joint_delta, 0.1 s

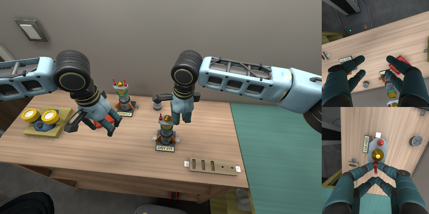R joints 88 19 -92 96 87 -87 63, 435 -7 1025, 1 -1 -100, 97 25 1, 4, tips 19 -10 130, 19 11 131, -19 5 130, -19 -5 130. L joints 103 72 -102 135 92 -87 -40, 346 232 1056, 0 0 -100, 23 97 0, 46, tips 19 31 131, 19 -31 131, -19 -31 131, -19 31 131. Torso joints 786. Base. Camera 127 13 1479, 60 9 -79, 15 -99 0

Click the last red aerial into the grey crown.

R492496493493493506497496t500527484i500458466m500463468r500537468 L500498500497501500498499i500500500m500500500r500500500 B500500500
